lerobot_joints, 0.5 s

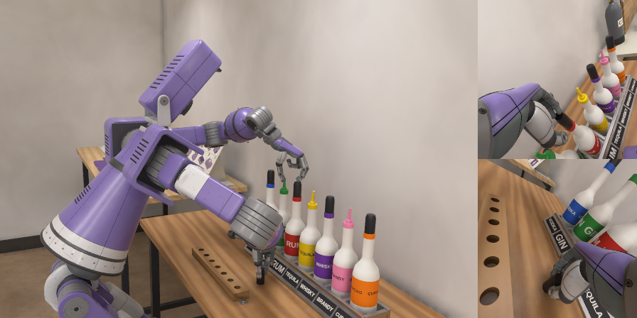R joints 87 70 -95 128 -143 37 -147, 383 -161 38, 0 -1 -100, 71 70 -1, 18, tips 15 29 124, 25 62 125, 7 62 125, -10 43 56. L joints 119 10 -71 98 60 -85 53, 510 -123 330, 3 -3 -100, -86 51 -4, 34, tips 15 -21 124, 23 -71 124, 6 -70 124, -10 -40 66. Torso joints 381. Base. Camera -275 -1291 703, 44 87 -22, 89 -45 2
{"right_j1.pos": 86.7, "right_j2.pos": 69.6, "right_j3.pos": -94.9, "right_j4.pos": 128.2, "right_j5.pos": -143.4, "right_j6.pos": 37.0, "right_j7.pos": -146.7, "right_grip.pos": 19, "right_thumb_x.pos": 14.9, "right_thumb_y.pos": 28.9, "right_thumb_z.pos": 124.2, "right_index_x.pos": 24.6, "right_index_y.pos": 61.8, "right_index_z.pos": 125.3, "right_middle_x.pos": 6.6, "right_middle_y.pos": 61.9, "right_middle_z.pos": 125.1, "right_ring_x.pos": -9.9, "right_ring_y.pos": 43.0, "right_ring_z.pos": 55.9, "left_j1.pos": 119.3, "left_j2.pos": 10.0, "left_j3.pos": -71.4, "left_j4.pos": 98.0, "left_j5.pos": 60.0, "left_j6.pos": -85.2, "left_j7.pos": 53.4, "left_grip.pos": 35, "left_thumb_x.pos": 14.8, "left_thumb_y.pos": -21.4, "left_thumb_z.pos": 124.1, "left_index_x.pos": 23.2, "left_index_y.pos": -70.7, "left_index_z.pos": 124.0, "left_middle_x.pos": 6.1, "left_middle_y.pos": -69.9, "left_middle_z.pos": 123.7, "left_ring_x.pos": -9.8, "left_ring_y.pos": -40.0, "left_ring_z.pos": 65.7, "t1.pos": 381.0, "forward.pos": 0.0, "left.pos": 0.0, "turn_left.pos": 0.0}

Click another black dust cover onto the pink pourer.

{"right_j1.pos": 86.9, "right_j2.pos": 69.7, "right_j3.pos": -94.8, "right_j4.pos": 128.4, "right_j5.pos": -143.4, "right_j6.pos": 37.2, "right_j7.pos": -146.8, "right_grip.pos": 3, "right_thumb_x.pos": 17.8, "right_thumb_y.pos": 55.8, "right_thumb_z.pos": 114.2, "right_index_x.pos": 21.6, "right_index_y.pos": 47.3, "right_index_z.pos": 120.2, "right_middle_x.pos": 5.4, "right_middle_y.pos": 49.6, "right_middle_z.pos": 119.9, "right_ring_x.pos": -9.9, "right_ring_y.pos": 43.1, "right_ring_z.pos": 55.9, "left_j1.pos": 120.5, "left_j2.pos": 9.0, "left_j3.pos": -70.5, "left_j4.pos": 96.2, "left_j5.pos": 62.6, "left_j6.pos": -87.3, "left_j7.pos": 52.1, "left_grip.pos": 38, "left_thumb_x.pos": 14.2, "left_thumb_y.pos": -20.6, "left_thumb_z.pos": 124.2, "left_index_x.pos": 23.5, "left_index_y.pos": -72.2, "left_index_z.pos": 125.2, "left_middle_x.pos": 6.3, "left_middle_y.pos": -74.0, "left_middle_z.pos": 126.7, "left_ring_x.pos": -9.8, "left_ring_y.pos": -40.2, "left_ring_z.pos": 65.0, "t1.pos": 380.4, "forward.pos": 0.1, "left.pos": 0.0, "turn_left.pos": 0.0}
